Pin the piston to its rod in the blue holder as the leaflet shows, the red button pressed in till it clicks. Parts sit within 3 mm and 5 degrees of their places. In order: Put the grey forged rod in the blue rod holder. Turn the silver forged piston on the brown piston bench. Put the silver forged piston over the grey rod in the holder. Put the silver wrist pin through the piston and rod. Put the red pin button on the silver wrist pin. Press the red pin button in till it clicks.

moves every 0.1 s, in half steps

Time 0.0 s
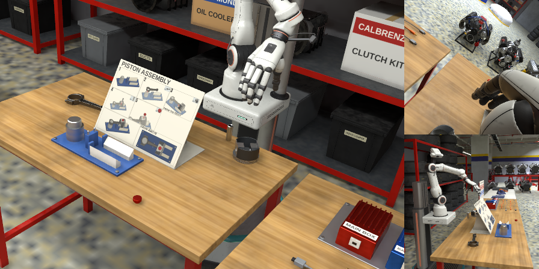C530 R571681648500600500442500419136t521485675i530648677m506649678r482650673l460647646e553603776

R498498501
hold
R498500501i501500500m501500500r500485502l500497502
Ri503500500m502500500r501441491l502469509
Rm503500500r502416458l509424494
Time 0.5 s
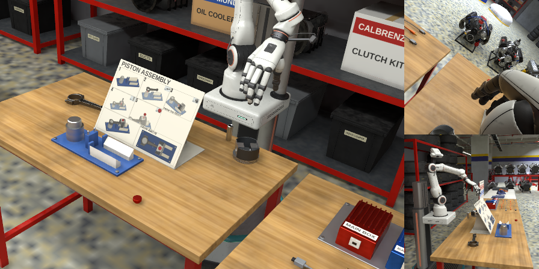C530 R571681648500600500442500419136t521485675i532648677m507649678r483609671l461627653e553603776

Ri503501500r503429424l511413454
Rr501467433l506445432
Rr501494465l502484451
Rl499502479
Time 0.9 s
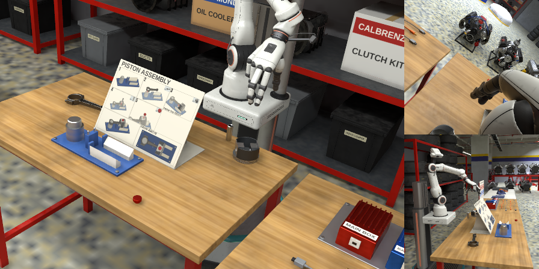C530 R571681648500600500442500419136t521484675i534648677m509649678r485557596l469554590e553603776

Ri500499500r501500497l501501494
R495492504t500506502i500494501m500494500r501500498l501501495
R491482505t500511502i500489501m500488500
R467466514t500511501i500493499m500488500
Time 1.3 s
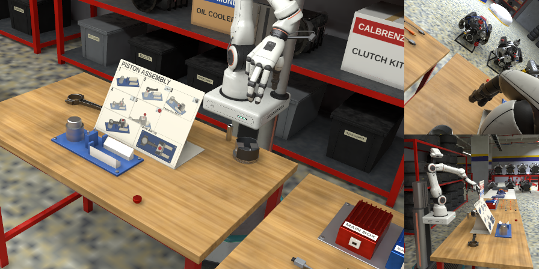C530 R569679649500600500442500419125t522492677i534637680m509640678r486557594l470555585e553603777

R438452528500498500500t500511500i500496498m500488500
R414446540t500509499i500495498m500488500
R399452544500498500500t500511500i500489500m500488500
R395460545500498500500t500512500i500488500m500488500
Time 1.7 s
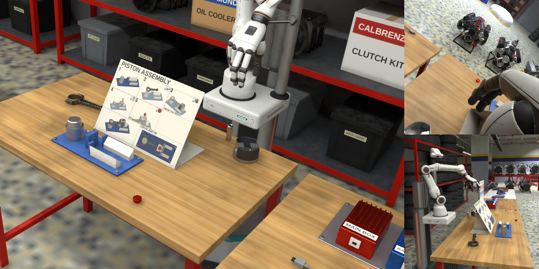C530 R550668657501600500443500418100t522505677i534627678m509626678r486557594l470555584e556607790

R396466547t500512500i500487500m500488500
R396472547t500511500i500488500m500488500
R399476544500498503500t500510500i500488500m500488500
R402480542t500510500i500488500m500488500
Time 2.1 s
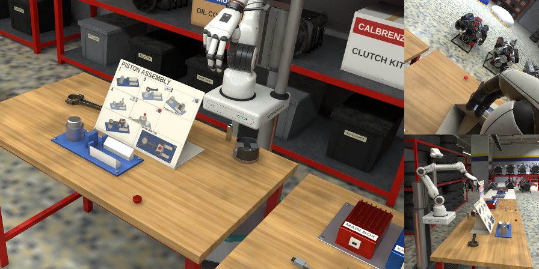C530 R528662667501600499445500417070t522519677i533612678m509610678r486557594l470555584e572611796

R404484540t500509500i500488500m500489500
R401484543503500503500t500509500i500495500m500495500
R399486544501498502500t500508500i500495500m500497500
R398490543t500504499i500497499m500496499r500500499
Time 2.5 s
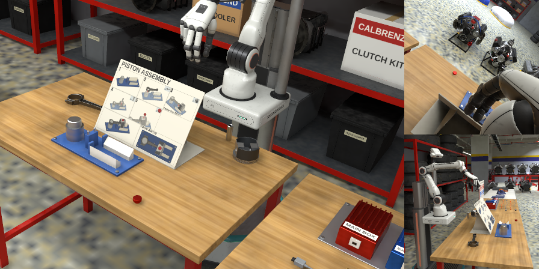C530 R506659677501600499446500416051t522530677i533603678m509602678r486557594l470555584e586610787

R395494545500498503500t500501500i500498500m500499500r499500500
R390496549t500503500i500499500m500498500
R386498550t500512498i500495499m500496498r500501497l500501497
R384502548503498503500t500501500i500499500m500501500r500500501l501500500
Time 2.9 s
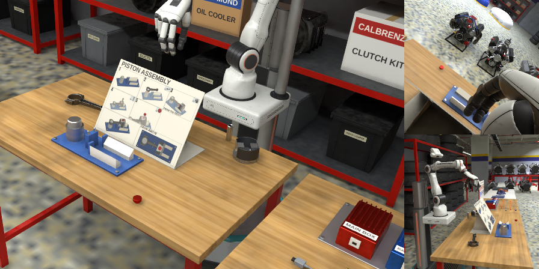C530 R482658687501600499447499415040t522537676i533598677m509598677r486557592l469556583e586605770

R389506547i500501500r500500501
R389510547501498502500i500503501r500500502l500499502
R389514550l500500501
R389520550
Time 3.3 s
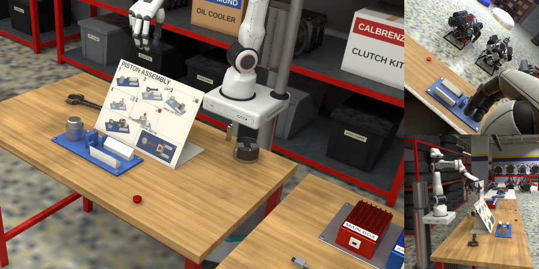C530 R457661698501600499449500414048t522532676i534601678m509601678r486557594l470555585e571601758

R390524549501498502500
R390530546
R395536545
R396540544503498503500
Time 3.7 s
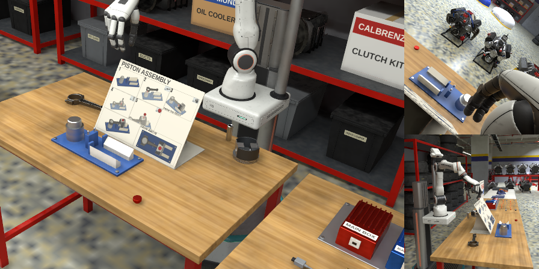C530 R433668709502600499450500413048t522532677i534601678m509601678r486557594l470555585e550600753

R401548543
R402558542500498503500
R407566541
R412574538
